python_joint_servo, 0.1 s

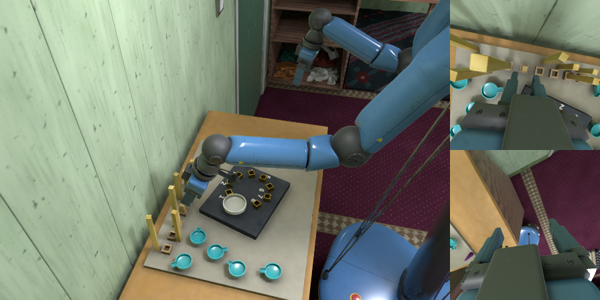R joints -2 10 103 0 -103 2, 523 -200 153, 17 0 -98, 0 -100 0, 94. L joints 25 23 71 5 -70 -13, 619 448 97, 41 10 -91, 23 -97 0, 29. Torso joints 830. Camera 175 1003 935, 36 -63 -69, -88 -47 -3
right.servo_j([-0.036, 0.170, 1.803, -0.003, -1.798, 0.031])
right.gripper.move(0.094)
left.servo_j([0.440, 0.404, 1.235, 0.091, -1.219, -0.220])
left.gripper.move(0.029)
torso.move(0.830)

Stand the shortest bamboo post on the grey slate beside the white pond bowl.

right.servo_j([-0.036, 0.170, 1.804, -0.003, -1.798, 0.031])
left.servo_j([0.428, 0.443, 1.115, 0.081, -1.085, -0.176])
